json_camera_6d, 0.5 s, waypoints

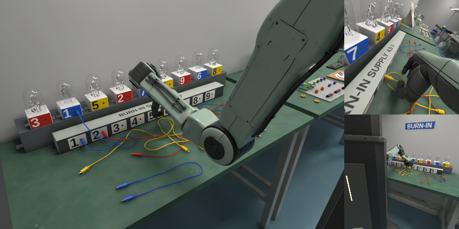R -29 2 986, -13 73 67, 85 -26 45, 12, tips 22 34 128, 23 79 130, 8 52 89, -13 49 79. Base. Camera 554, 0 -86 -51
{"arm": {"position": [-0.029, 0.002, 0.986], "rotation": [-0.505, -0.632, 0.587, 0.853, -0.261, 0.452], "gripper": 0.012, "thumb": [0.022, 0.034, 0.128], "index": [0.023, 0.079, 0.130], "middle": [0.008, 0.052, 0.089], "ring": [-0.013, 0.049, 0.079]}, "base": [0.000, 0.000, 0.000]}

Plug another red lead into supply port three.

{"arm": {"position": [-0.012, 0.006, 0.979], "rotation": [-0.505, -0.632, 0.588, 0.853, -0.262, 0.452], "gripper": 0.012, "thumb": [0.022, 0.034, 0.128], "index": [0.024, 0.079, 0.131], "middle": [0.008, 0.052, 0.090], "ring": [-0.013, 0.049, 0.079]}, "base": [0.017, 0.000, 0.000]}
